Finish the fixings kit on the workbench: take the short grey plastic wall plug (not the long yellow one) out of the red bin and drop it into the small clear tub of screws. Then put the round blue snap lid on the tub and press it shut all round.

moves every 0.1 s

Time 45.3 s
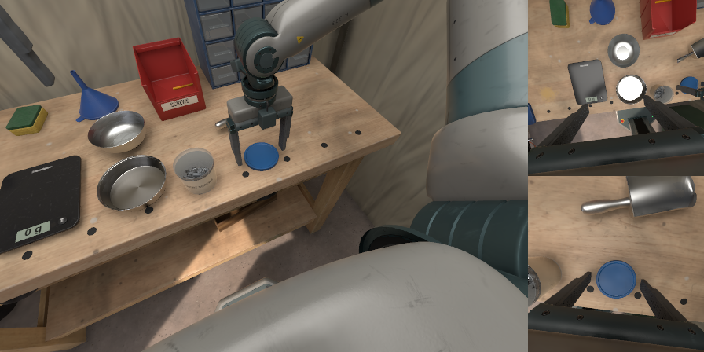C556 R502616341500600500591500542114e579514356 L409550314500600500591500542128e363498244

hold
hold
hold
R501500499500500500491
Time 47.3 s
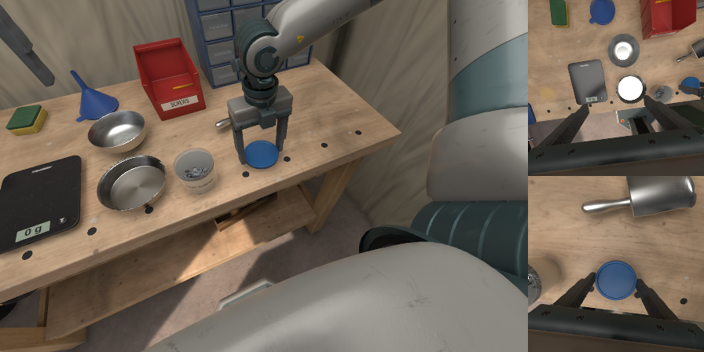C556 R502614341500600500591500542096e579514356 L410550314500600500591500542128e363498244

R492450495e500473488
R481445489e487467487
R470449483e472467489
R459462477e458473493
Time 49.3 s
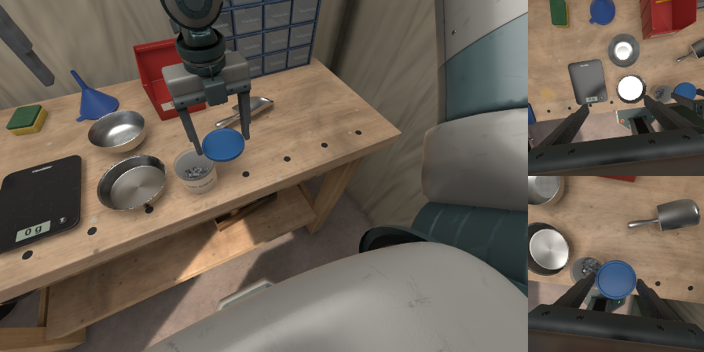C556 R481592330500600500591500542096e559498350 L409550314500600500591500542128e363498244

hold
hold
hold
hold
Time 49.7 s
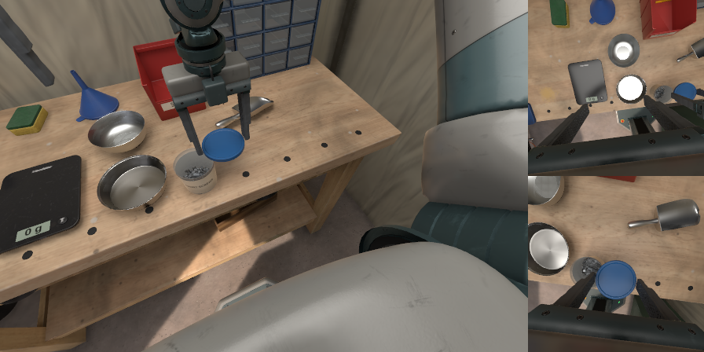C556 R481592330500600500591500542096e559498350 L409550314500600500591500542128e363498244

hold
hold
hold
R497499497
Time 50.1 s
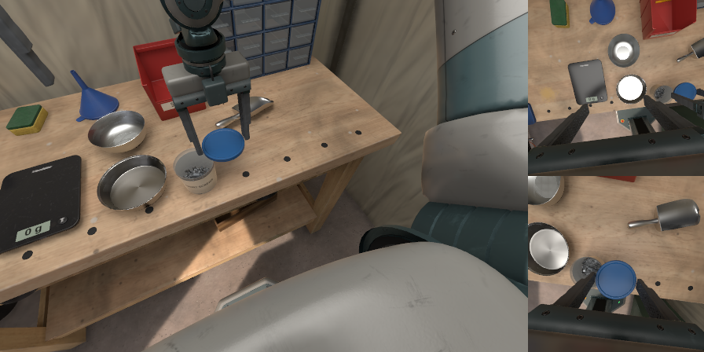C556 R481592330500600500591500542096e559498350 L409550314500600500591500542128e363498244

R492500495
R483500490
R476500487
R470500484e463496496
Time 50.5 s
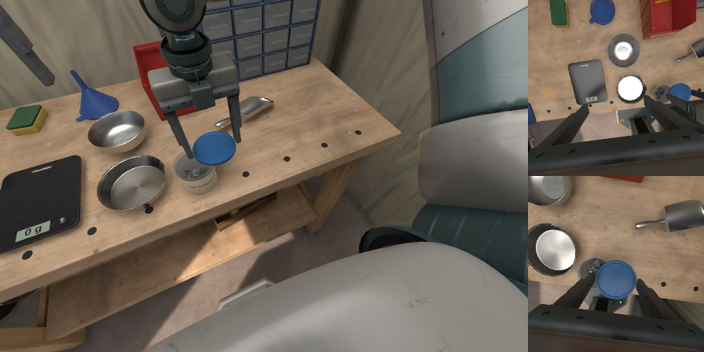C556 R476593327500600500591500542096e554497350 L410550314500600500591500542128e363498244

R468501483
R471501484
R477502486
R485503491
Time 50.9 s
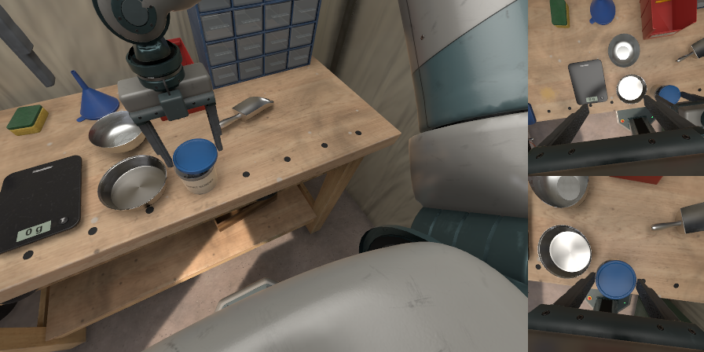C556 R466594322501600500591500542096e542496349 L410550314500600500591500542128e363498245

R493505495
R498507498
R500507499
R501507499
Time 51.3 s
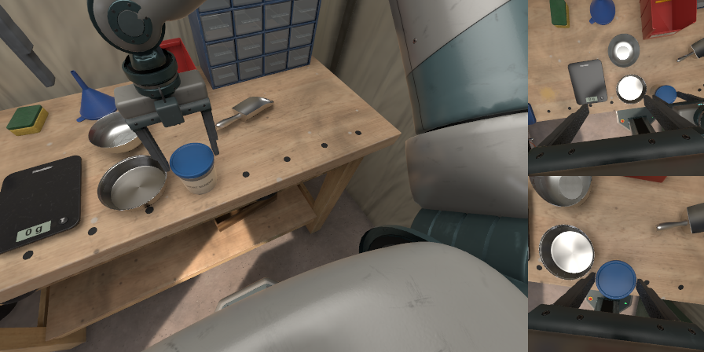C556 R465596322500600500591500542096e539497349 L410550314500600500591500542128e363498245

R501506499
R501506499
R501505500
hold
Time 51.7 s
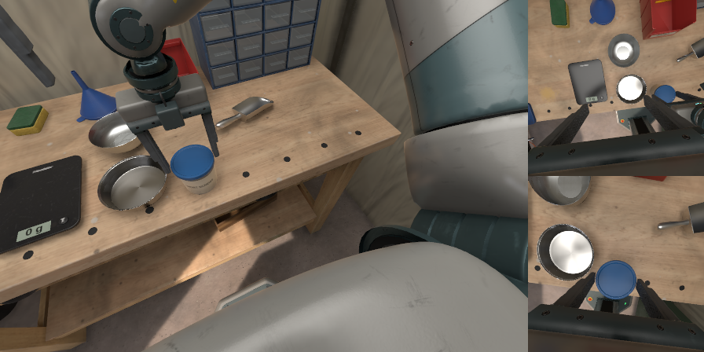C556 R465597322501600500591499542096e538498349 L410550314500600500591500542128e363498245

R501505500500500501514
hold
R501504500
hold
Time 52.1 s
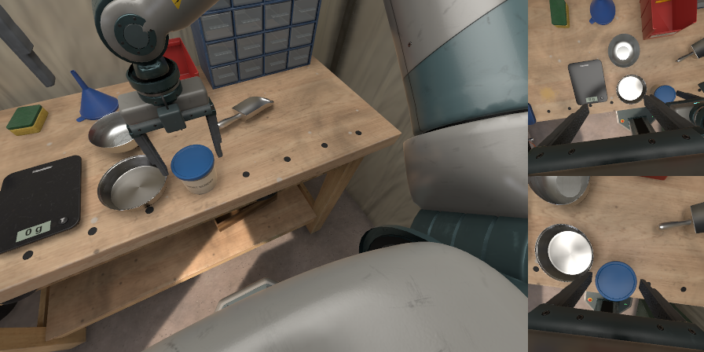C556 R465599322500600500591500542110e538499349 L410550314500600500591500542128e363498244

R502498499500500500500
hold
hold
hold
hold
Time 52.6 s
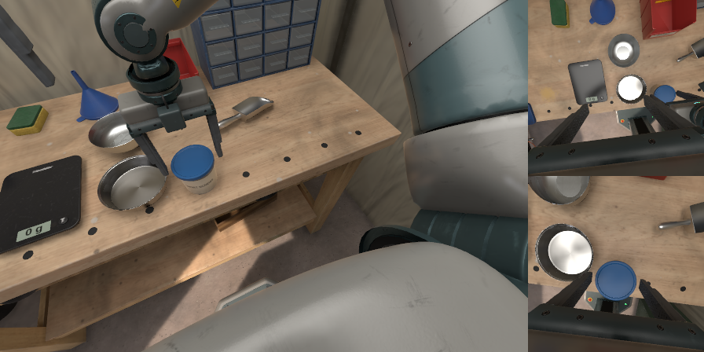C556 R465598322500600500591500542110e538499349 L410550314500600500591500542128e363498245

hold
hold
R502499499
hold
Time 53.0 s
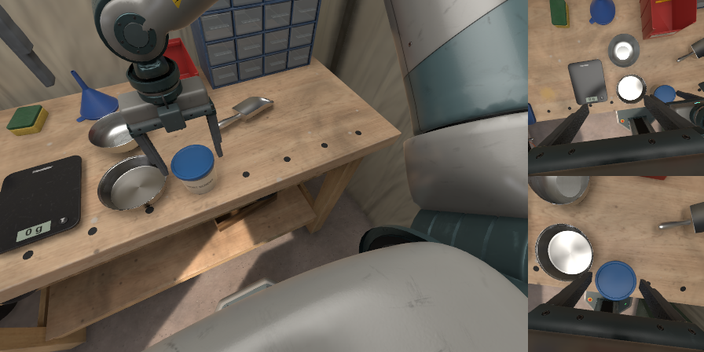C556 R465598322500600500591500542110e538499349 L410550314500600500591500542128e363498245

hold
hold
hold
hold
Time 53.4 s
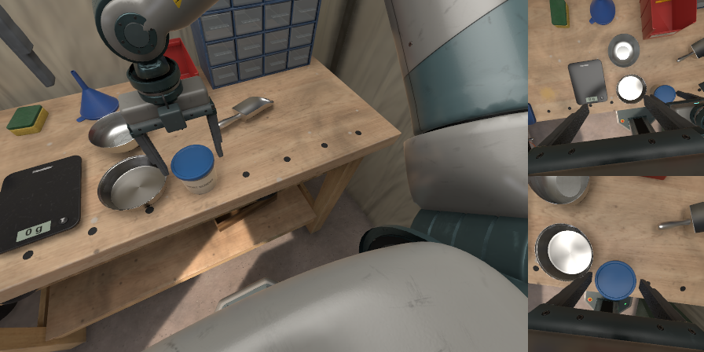C556 R465598322500600500591500542110e538499349 L410550314500600500591500542128e363498245

R502491499e503495497
R502484499
R502483499
R501488499
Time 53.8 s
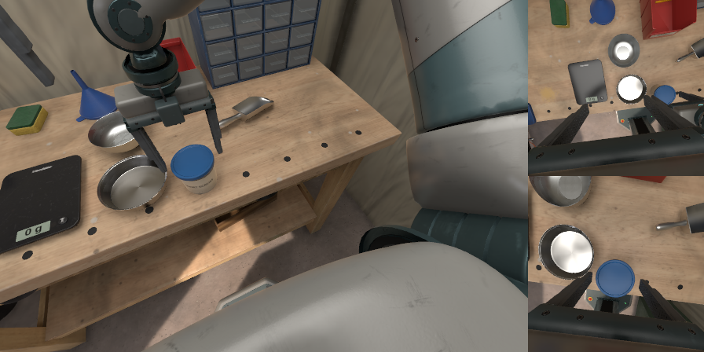C556 R465595322500600500591500542110e540496348 L410550314500600500591500542128e363498244

hold
hold
hold
R501499499500500500460
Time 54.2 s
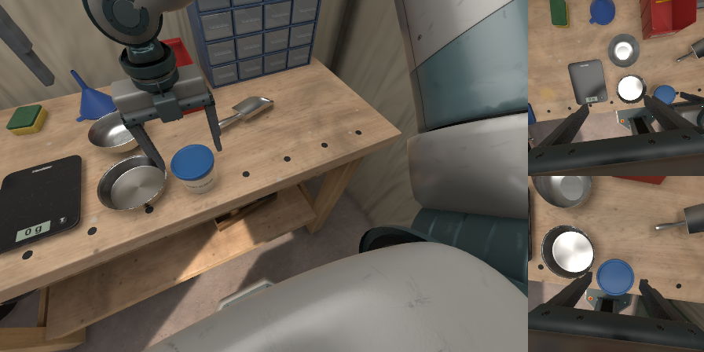C556 R465593322500600500591500542110e540496348 L410550314500600500591500542128e363498244

R501499499500500500460
R501499499500500500460
R501499500500500500490
hold
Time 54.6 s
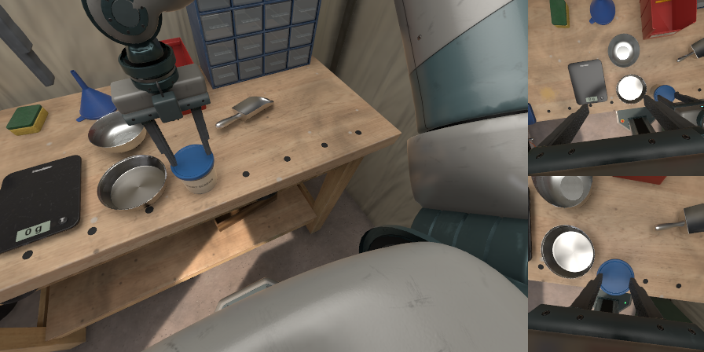C556 R465593322500600500591500542062e540496348 L410550314500600500591500542128e363498245

hold
R501500499
R501505499
R502510499
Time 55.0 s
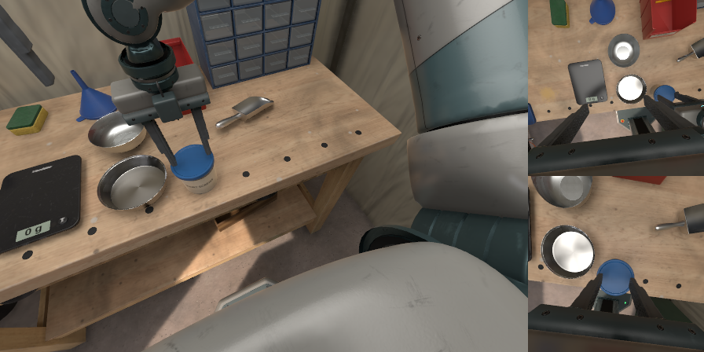C556 R465594322500600500591500542062e540496348 L410550314500600500591500542128e363498245

R502514499
R501514499
R501513499
R501515499
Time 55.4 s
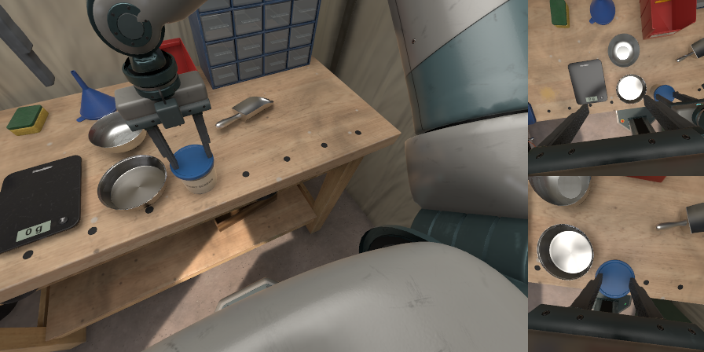C556 R465596322501600501591499542062e538497349 L409550314500600500591500542128e363498245

R501517499
R501518500
hold
R502518500
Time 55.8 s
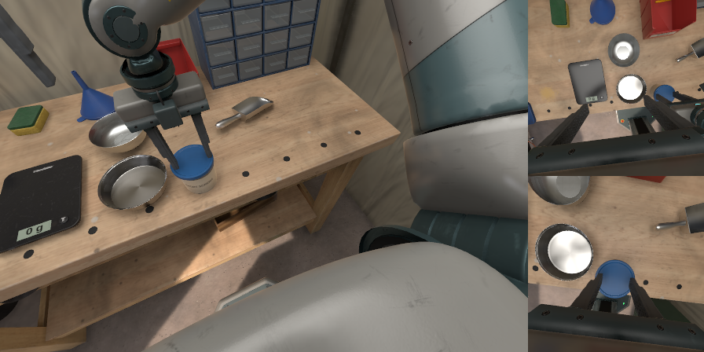C556 R465596323503600502591497542062e537498349 L409550314500600500591500542128e363498246

hold
R502518500498500503500
hold
hold
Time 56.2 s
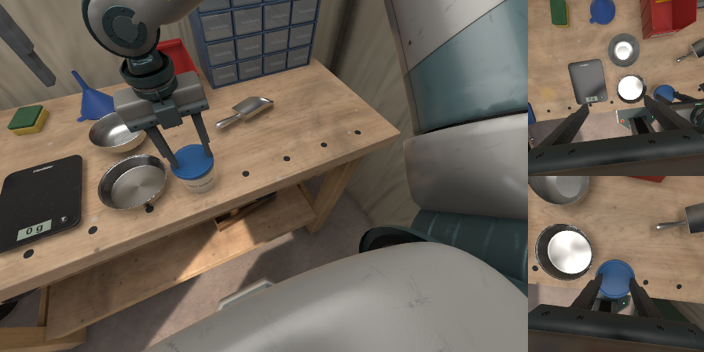C556 R465596323503600502591497542062e537498349 L409550314500600500591500542128e363498246

R502519500
R502520500
hold
hold
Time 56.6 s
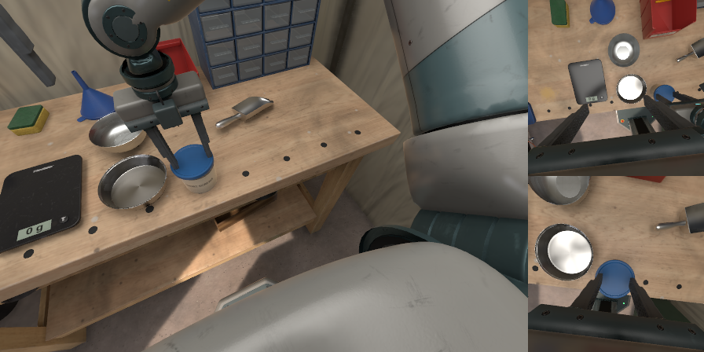C556 R465596323503600502591497542062e537498349 L409550314500600500591500542128e363498246

hold
hold
hold
hold
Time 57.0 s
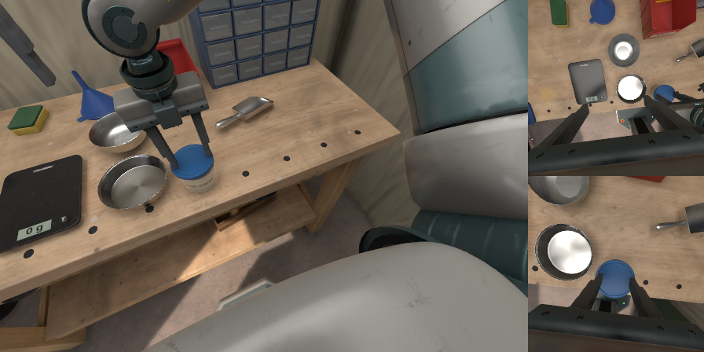C556 R465596323503600502591497542062e537498349 L409550315500600500591500542128e363498246

R502507500e506503503
R502496499
R501492499
R500490499499500503540
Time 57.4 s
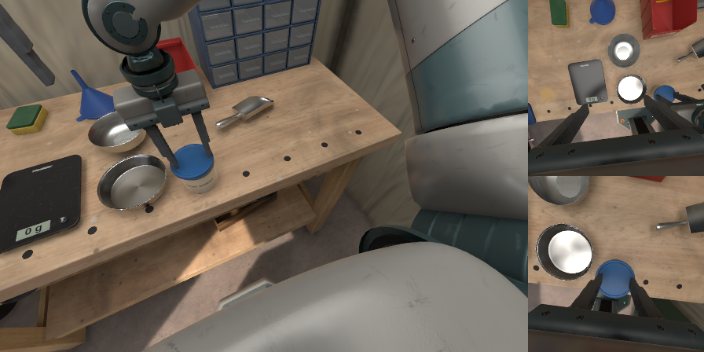C556 R465595322502600501591498542062e538496348 L409550314501600500591500542128e364498245

R500491498500500502540
R501494498500500501529
hold
hold
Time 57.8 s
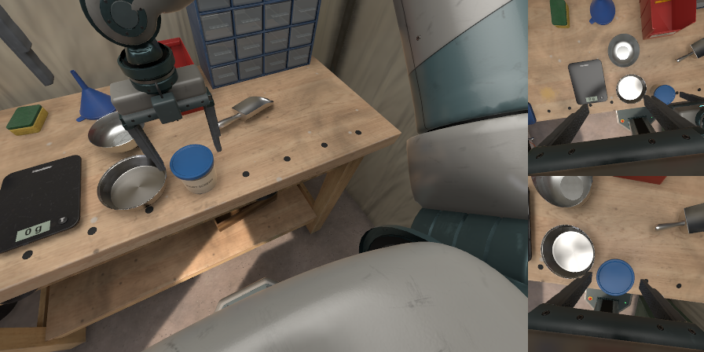C556 R465593322501600500591499542110e539496348 L410549314500600500591500542128e363498245

hold
R501501499
R501506499
R501512499
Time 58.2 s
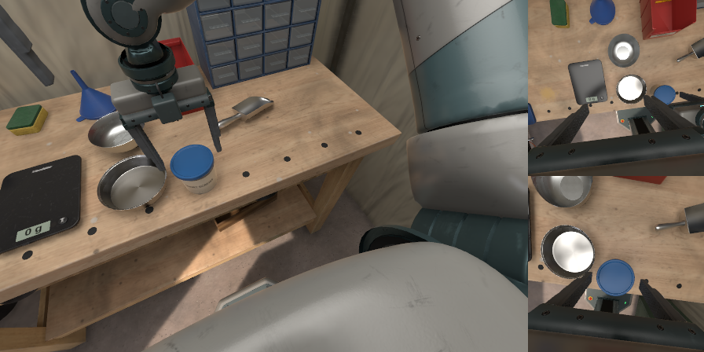C556 R465594321500600500591500542110e539496348 L410550314500600500591500542128e363498245

R501515500
R502513500
R504508501
R506504501
